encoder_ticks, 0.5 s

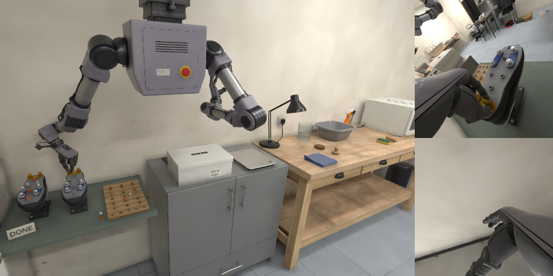R joints -47 18 140 42 64 -153, 237 -423 664, 2 -73 68, 82 40 41, 96, tips 15 -12 123, 26 105 124, 5 106 125, -16 106 122, -40 102 103. L joints 24 23 46 43 -104 -144, 374 432 191, 0 1 -100, 60 80 1, 2, tips 14 -34 124, 21 -59 125, 5 -45 63, -12 -42 56, -28 -39 51. Torso joints 755. Base. Camera -971 302 813, 83 -43 -34, -45 -89 3
1519,2249,3636,2525,2777,312,96,15,-12,123,26,105,124,5,106,125,-16,106,122,-40,102,103,2324,2311,2576,2541,868,411,2,14,-34,124,21,-59,125,5,-45,63,-12,-42,56,-28,-39,51,755,0,0,2048

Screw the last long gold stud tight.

1518,2247,3635,2523,2777,314,96,15,-12,123,26,105,124,5,106,125,-16,106,122,-40,102,103,2253,2361,2668,2698,942,631,5,14,-33,124,22,-61,125,5,-45,63,-12,-41,56,-27,-40,51,755,0,0,2048
